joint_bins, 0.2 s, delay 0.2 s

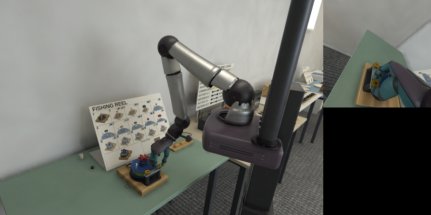R joints 8 66 -6 128 -56 -51 -12, 351 49 107, 2 4 -100, 60 80 5, 18, tips 14 29 125, 24 62 125, 7 63 125, -10 40 60, -21 40 54. Torso joints 937. Base. Camera 17 857 732, 36 -86 -35, -91 -41 6

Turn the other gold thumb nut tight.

120 136 158 133 220 106 142 9 129 129 128 128 128 128 128 128 128 128 129 127 128 129 127 128 128 128 128
